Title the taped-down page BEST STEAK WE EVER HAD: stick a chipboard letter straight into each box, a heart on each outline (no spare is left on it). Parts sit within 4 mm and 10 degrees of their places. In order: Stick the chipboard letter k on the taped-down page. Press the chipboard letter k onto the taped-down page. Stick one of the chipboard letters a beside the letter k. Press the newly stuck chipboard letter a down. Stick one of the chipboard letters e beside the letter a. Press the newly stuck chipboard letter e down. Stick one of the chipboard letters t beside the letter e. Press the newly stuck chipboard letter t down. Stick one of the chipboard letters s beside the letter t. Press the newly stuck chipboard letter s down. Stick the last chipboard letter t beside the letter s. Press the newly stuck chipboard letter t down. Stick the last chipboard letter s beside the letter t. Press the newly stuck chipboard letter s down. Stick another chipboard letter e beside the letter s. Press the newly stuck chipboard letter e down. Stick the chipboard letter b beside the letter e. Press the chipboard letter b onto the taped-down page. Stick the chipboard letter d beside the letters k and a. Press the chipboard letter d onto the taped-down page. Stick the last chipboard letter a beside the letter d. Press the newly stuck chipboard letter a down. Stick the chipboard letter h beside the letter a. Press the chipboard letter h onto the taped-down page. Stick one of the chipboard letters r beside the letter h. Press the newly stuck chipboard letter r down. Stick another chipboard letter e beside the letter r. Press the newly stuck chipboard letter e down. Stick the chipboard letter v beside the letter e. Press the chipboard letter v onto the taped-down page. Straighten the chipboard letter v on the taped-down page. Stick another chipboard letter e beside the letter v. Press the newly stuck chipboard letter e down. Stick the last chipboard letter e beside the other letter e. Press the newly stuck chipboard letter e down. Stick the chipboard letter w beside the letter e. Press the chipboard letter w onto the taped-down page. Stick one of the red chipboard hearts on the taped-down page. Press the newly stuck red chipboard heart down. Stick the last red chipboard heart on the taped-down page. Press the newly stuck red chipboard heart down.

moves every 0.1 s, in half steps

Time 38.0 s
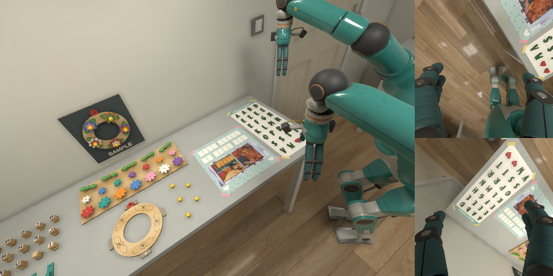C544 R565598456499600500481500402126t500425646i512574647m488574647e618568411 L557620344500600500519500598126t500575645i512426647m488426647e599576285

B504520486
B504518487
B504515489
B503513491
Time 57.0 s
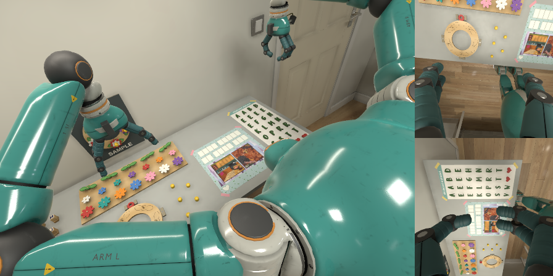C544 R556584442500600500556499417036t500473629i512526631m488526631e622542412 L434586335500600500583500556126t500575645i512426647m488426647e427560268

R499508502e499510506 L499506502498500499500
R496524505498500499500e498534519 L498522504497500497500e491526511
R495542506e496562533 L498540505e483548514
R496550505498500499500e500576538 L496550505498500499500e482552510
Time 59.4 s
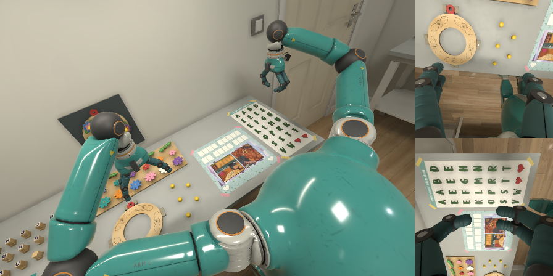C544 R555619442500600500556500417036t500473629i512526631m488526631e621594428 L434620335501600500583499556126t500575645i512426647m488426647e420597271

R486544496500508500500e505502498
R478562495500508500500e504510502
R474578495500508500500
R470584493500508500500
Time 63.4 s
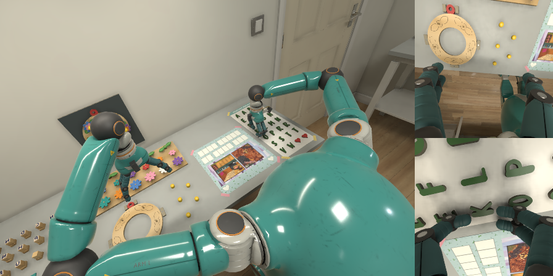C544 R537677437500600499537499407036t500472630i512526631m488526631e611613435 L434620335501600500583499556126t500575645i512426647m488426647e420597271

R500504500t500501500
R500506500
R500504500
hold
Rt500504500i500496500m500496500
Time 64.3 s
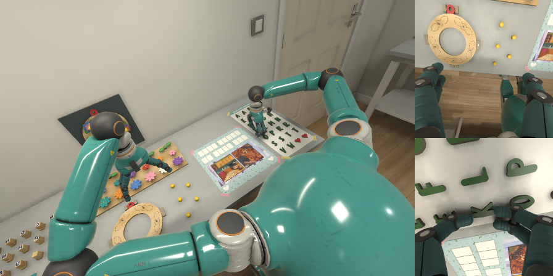C544 R537677437500600499537499407029t500475630i512522631m488521631e611614435 L434620335501600500583499556126t500575645i512426647m488426647e420597271

Rt500502498m500500499
Rt500503499i500498499m500498499
hold
R500498500
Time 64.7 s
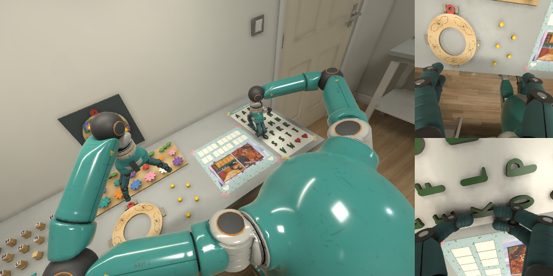C544 R537677437500600499537499407028t500476629i512522630m488520630e611614435 L434620335501600500583499556126t500575645i512426647m488426647e420597271

R498494499
R493490501
R481486502
R465482504
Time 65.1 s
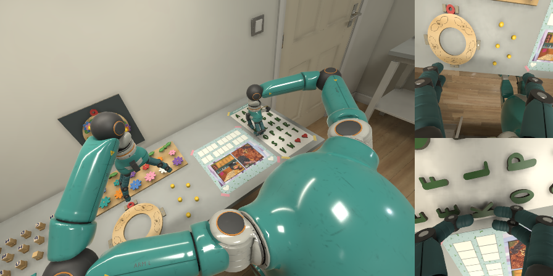C544 R534675438500600499537499407028t500476629i512522631m488520630e610613435 L434620335501600500583499556126t500575645i512426647m488426647e420597271

R445482506
R427486506
R420494507
R422502508
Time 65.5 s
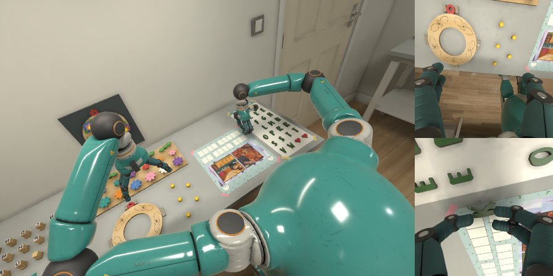C544 R518673439500600499537499407028t500476629i512522631m488519630e595615437 L434620335500600500583500556126t500575645i512426647m488426647e420597271

R436508506
R452510504
R475506502
R493502501
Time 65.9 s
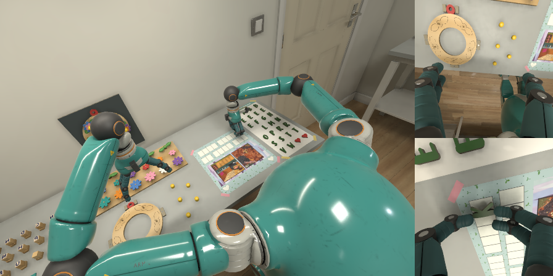C544 R510674439500600499537499407028t500476629i512522631m488519630e585617437 L434620335501600500583499556126t500575645i512426647m488426647e420597271

hold
hold
R500508500502502501500
R499512502
R501514503500502500500
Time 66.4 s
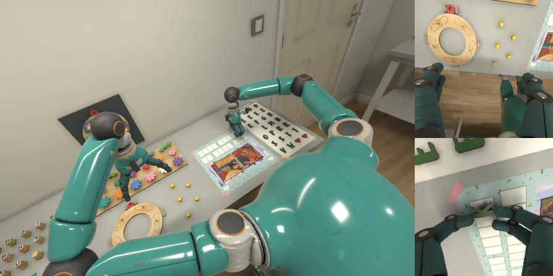C544 R510675440500600500536500407028t500476629i512522631m488519630e585617437 L434620335501600500583499556126t500575645i512426647m488426647e420597271

R502510501
R500508500
R500504500t500501500
R500502500i500499500
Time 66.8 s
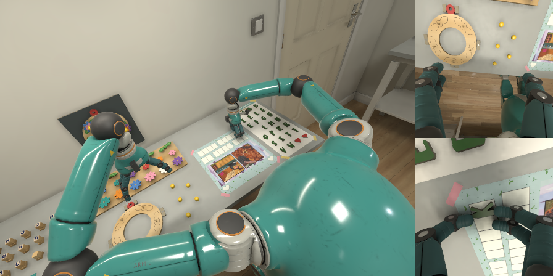C544 R510677440500600499536500407028t500476629i512522631m488519630e585618437 L434620335501600500583499556126t500575645i512426647m488426647e420597271

Rt500499500i500501500m500501500
Rt500498500i500503500m500502500
Rt500497500m500503500
Rt500499500m500504501
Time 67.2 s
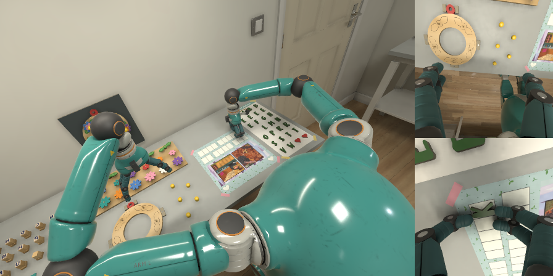C544 R510677440500600500536500407031t500474629i512524631m488521630e585618437 L434620335501600500583499556126t500575645i512426647m488426647e420597271

hold
hold
R500498500
R500494500m500501500
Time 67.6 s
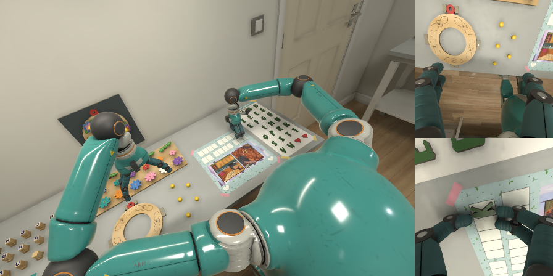C544 R510677440500600500536500407033t500474629i512525631m488524630e585618437 L434620335501600500583499556126t500575645i512426647m488426647e420597271

R501490498
R509492489
R518496480
R518502480
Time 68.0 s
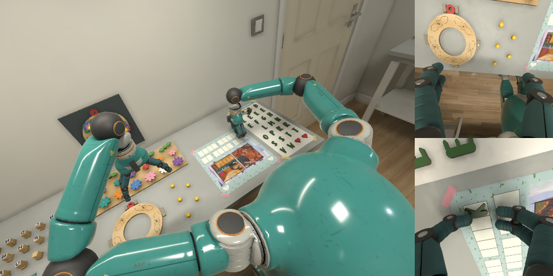C544 R512676437499600500536500407033t500474629i512525631m488525630e587617437 L434620335501600500583499556126t500575645i512426647m488426647e420597271

R513504486
R507510494
R501514498
hold
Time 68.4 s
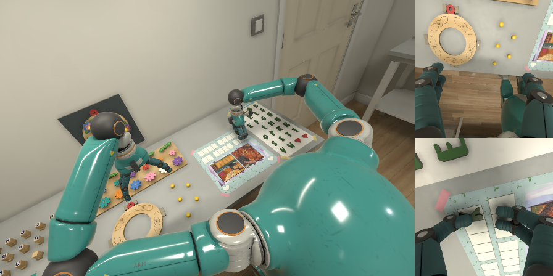C544 R513677436499600500536500407033t500475628i512525631m488525630e589618437 L434620335501600500583499556126t500575645i512426647m488426647e420597271

R499508497
hold
R501508498t500499502
R501506498
R501496498
R500486500
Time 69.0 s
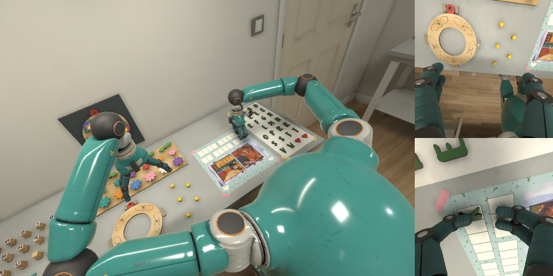C544 R514676436499600500536500407034t500474630i512525631m488525630e589618437 L434620335501600500583499556126t500575645i512426647m488426647e420597271

R502480514500502500500
R506480529500506500500t500499500i500501500m500502500
R512482550500510500500e509484500
R517484569500512500500i500501500
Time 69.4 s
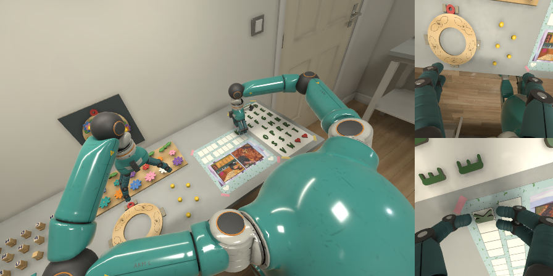C544 R515672444499600500531500405036t500473630i512526631m488526631e590615437 L434620335501600500583499556126t500575645i512426647m488426647e420597271

R518488585500514500500
R522494591500516500500
R523498594501518498500
R522500596501518498500
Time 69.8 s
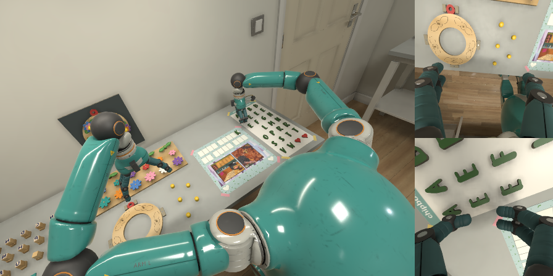C544 R520671464500600499519499402036t500473630i512526631m488526631e590615437 L434620335501600500583499556126t500575645i512426647m488426647e420597271

R520504591500516500500
R521506584502514501500
R516510567503512499500
R512510547503508499500
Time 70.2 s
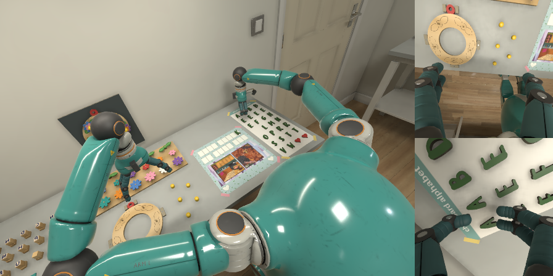C544 R524672480500600499509499400036t500473630i512526631m488526631e585616437 L434620335500600500583499556126t500575645i512426647m488426647e420597271

R506506525502504501500
hold
hold
hold
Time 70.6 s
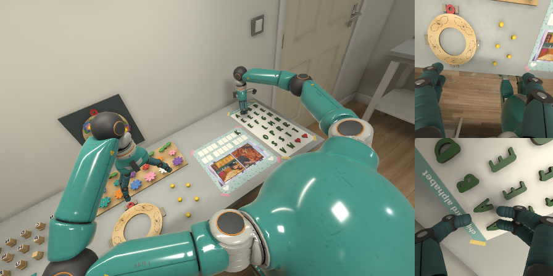C544 R524673482499600500508500400036t500473630i512526631m488526631e584616436 L434620335501600500583499556126t500575645i512426647m488426647e420597271

R500510500
R500520500
R500520500
R500516500
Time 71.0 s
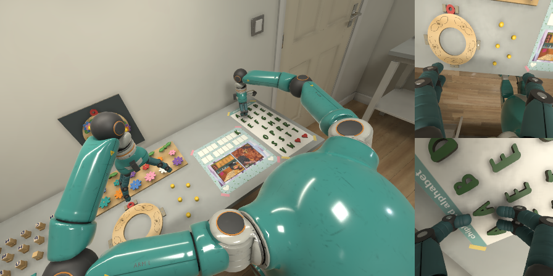C544 R524676482499600500508500400036t500473630i512526631m488526631e584618436 L434620335501600500583499556126t500575645i512426647m488426647e420597271

R500510500
R500508500
hold
hold
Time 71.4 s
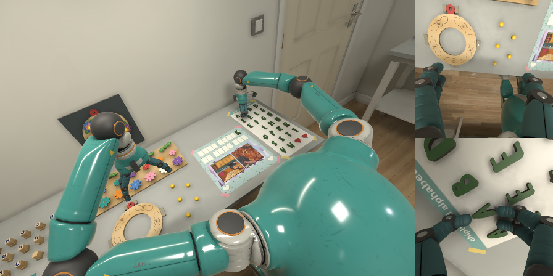C544 R524678482499600500508500400036t500473630i512526631m488526631e584619436 L434620335501600500583499556126t500575645i512426647m488426647e420597271

Rt500505500i500496500m500496500
Rt500506500i500495500m500495500
Ri500495500m500495500
Rt500498499i500499500m500495500
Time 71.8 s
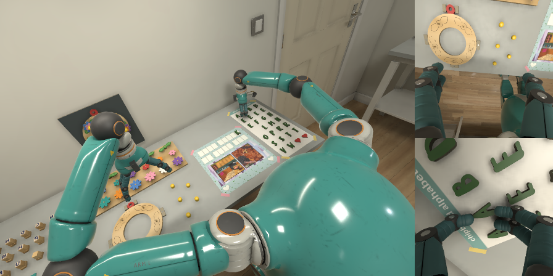C544 R524677482499600500508500400029t500476630i512523631m488522631e584619436 L434620335501600500583499556126t500575645i512426647m488426647e420597271

Rt500500499i500498499m500500499
Rt500502498m500500499
Ri500498499
Rt500503499i500496499m500499500
R500498500
R499494497
R498490495t500503499m500499500
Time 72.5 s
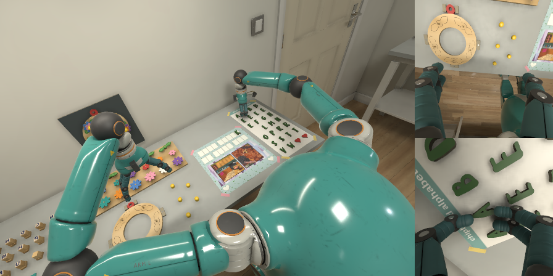C544 R524677482499600500508500400028t500476629i512522631m488520630e584618436 L434620335501600500583499556126t500575645i512426647m488426647e420597271

R492484483m500499500
R484482467i500496499
R477482445
R471484429
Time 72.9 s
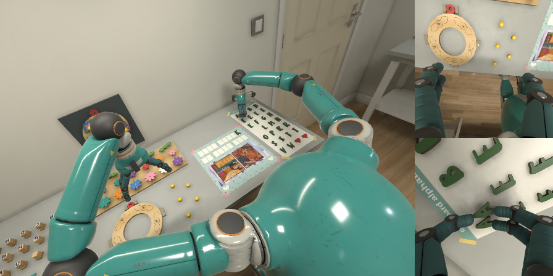C544 R521674475499600500508500400027t500476629i512522631m488519630e586617437 L434620335501600500583499556126t500575645i512426647m488426647e420597271

R462488419
R460490414
R459494411498500499500
R461500412
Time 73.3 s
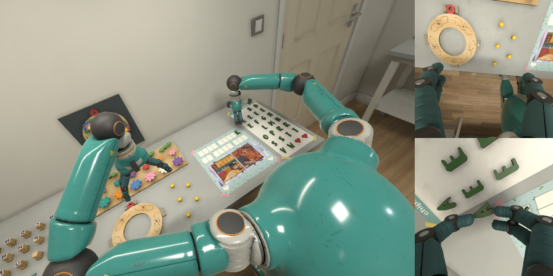C544 R513671457500600500508500400027t500476629i512522631m488519630e586616437 L434620335501600500583499556126t500575645i512426647m488426647e420597271

R462506415e477496498
R465508422
R473510439
R481512456500500500500
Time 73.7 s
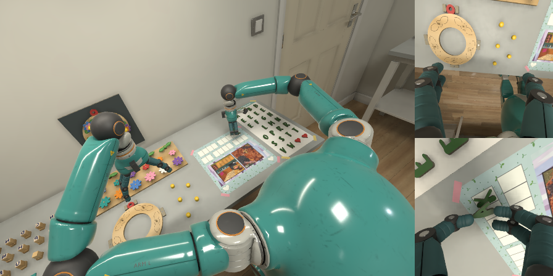C544 R506673440500600500508500400027t500476629i512522631m488519630e581616436 L434620335501600500583499556126t500575645i512426647m488426647e420597271

R488508477
hold
R500500500
hold
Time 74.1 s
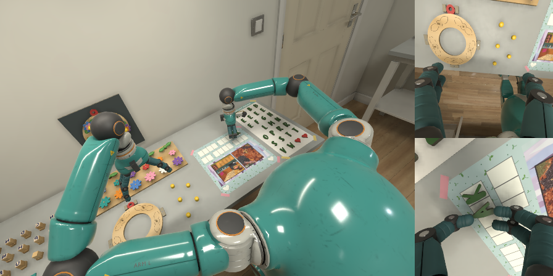C544 R504674437500600500508500400027t500476629i512522631m488519630e579616436 L434620335501600500583499556126t500575645i512426647m488426647e420597271

R502500501500502500500
R500506500500508500500
R499512502500512500500
R499514502500510500500
